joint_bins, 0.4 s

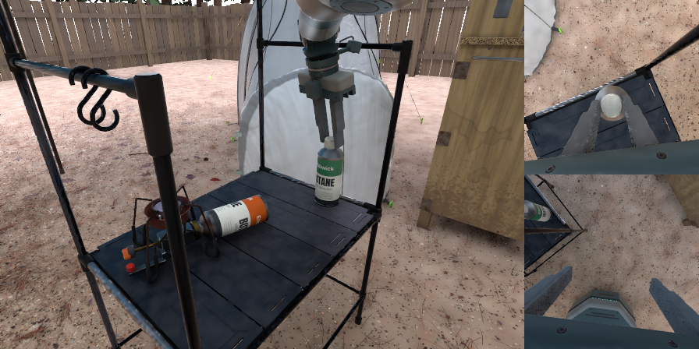R joints 107 2 -95 53 -74 97 -129, 719 14 446, 0 0 -100, 0 -100 0, 128. L joints 86 31 -102 42 110 -68 -53, 821 344 176, 13 -22 -97, -87 -50 0, 38. Torso joints 436. Camera 124 553 429, 90 -5 -44, -6 -100 -2

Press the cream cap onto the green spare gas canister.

128 129 128 130 128 127 129 255 131 128 120 130 134 130 128 1 129
